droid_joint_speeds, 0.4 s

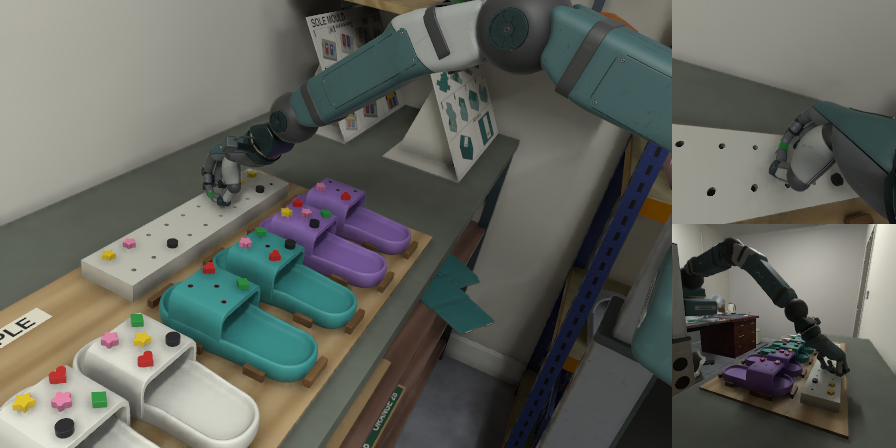R joints 93 70 61 8 24, 45 -758 32, 24 -12 -96, -37 -93 2, 2, tips 18 33 105, 19 57 108, 7 44 69. Torso joints 705. Base. Camera 680 -155 518, -76 -42 -50, -56 81 16

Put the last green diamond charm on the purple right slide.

[0.02, -0.16, 0.14, 0.03, -0.01, 1.00, 0.000, 0.000, 0.000, 0.000, 0.000, 0.000, 0.000, 0.000, -0.007, 0.000, 0.000, 0.000, 0.000]
